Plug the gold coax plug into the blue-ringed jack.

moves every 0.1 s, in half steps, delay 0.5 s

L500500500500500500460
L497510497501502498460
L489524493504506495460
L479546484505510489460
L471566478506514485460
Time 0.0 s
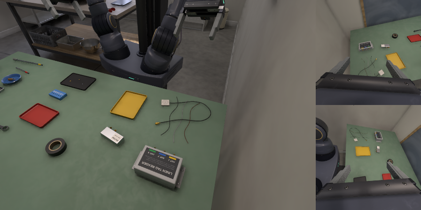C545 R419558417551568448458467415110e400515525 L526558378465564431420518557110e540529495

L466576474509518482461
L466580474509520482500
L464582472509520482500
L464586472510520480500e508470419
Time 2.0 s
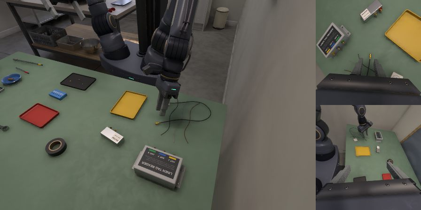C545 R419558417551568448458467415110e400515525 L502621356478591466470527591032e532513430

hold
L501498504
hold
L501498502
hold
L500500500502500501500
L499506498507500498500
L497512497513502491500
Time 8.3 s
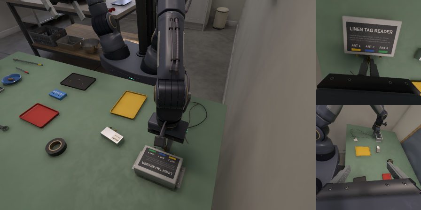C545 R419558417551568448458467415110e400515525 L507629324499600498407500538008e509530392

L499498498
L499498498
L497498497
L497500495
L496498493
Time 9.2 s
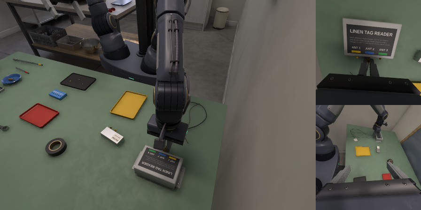C545 R419558417551568448458467415110e400515525 L507630323499600499407500537008e509531391

L492496485
L492496485
L492496490
hold
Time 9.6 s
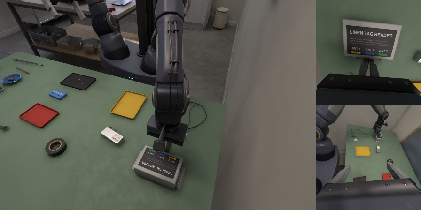C545 R419558417551568448458467415110e400515525 L507629322500600501407500537008e508532390

L493496488
hold
hold
L494496490
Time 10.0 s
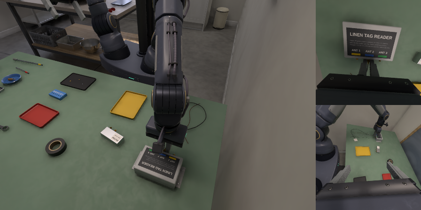C545 R419558417551568448458467415110e400515525 L506629321500600501407500537008e508533389

L495498495
L497498497
L498500499
L499500502
L501500504
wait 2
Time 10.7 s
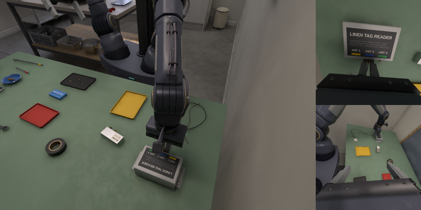C545 R419558417551568448458467415110e400515525 L506629321500600500407500537008e508533389

hold
L501500504500500500526
hold
hold
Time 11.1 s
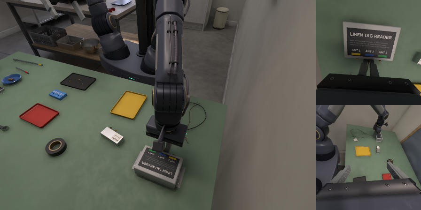C545 R419558417551568448458467415110e400515525 L506629321499600499407500537008e508532390

hold
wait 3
L499498502
L499490502
L501476504
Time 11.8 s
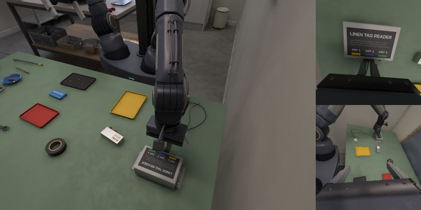C545 R419558417551568448458467415110e400515525 L506630321499600499407500537025e508532390

L502458509494500500500
L500444515484500500500
L500434523473500499500
L501432535467500499500
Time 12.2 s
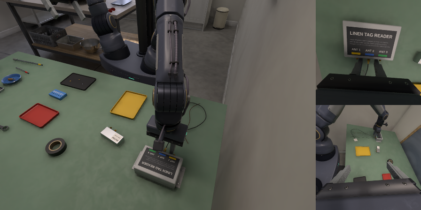C545 R419558417551568448458467415110e400515525 L506629322499600499407500537034e508531390

L503440542466500501500
L501450544471500500500
L500460539475500499500e535472578
L499470535481500501500e514478564
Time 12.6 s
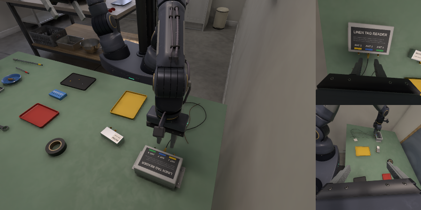C545 R419558417551568448458467415110e400515525 L507620323499600491407503537034e510526396

L500478529485500500500e499484549
L502488517492500500500e494490529
Le497496512
L501498502
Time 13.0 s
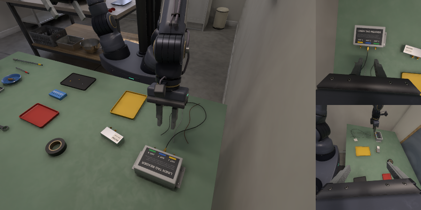C545 R419558417551568448458467415110e400515525 L507608333499594466407512535034e520514420

L499498502500500500500
hold
L501498502
hold
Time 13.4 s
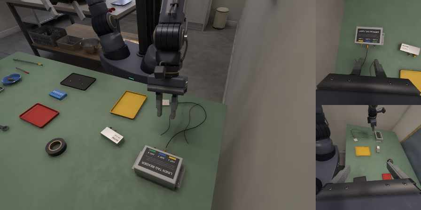C545 R419558417551568448458467415110e400515525 L507605336499591459407514534034e519512427

hold
hold
hold
hold
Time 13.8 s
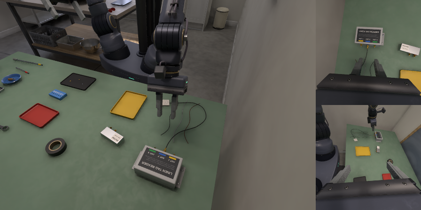C545 R419558417551568448458467415110e400515525 L507605336499591459407514534034e520512427

hold
hold
hold
hold
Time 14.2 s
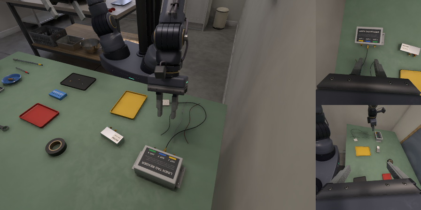C545 R419558417551568448458467415110e400515525 L507605337499591459407514534034e520512427

done
